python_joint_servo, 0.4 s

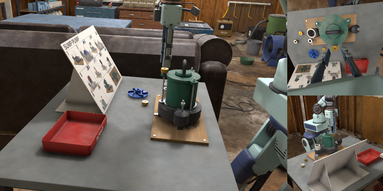R joints -36 46 -88 113 49 72 110, 401 -187 223, 0 0 -100, 1 100 0, 42. Torso joints 373. Base. Camera 572 711 481, -10 -91 -40, -99 9 5
arm.servo_j([-0.630, 0.798, -1.538, 1.981, 0.851, 1.262, 1.927])
arm.gripper.move(0.042)
torso.move(0.373)
base.move(0.000, 0.000, 0.000)

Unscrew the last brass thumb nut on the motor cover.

arm.servo_j([-0.621, 0.945, -1.610, 1.994, 0.976, 1.353, 2.533])
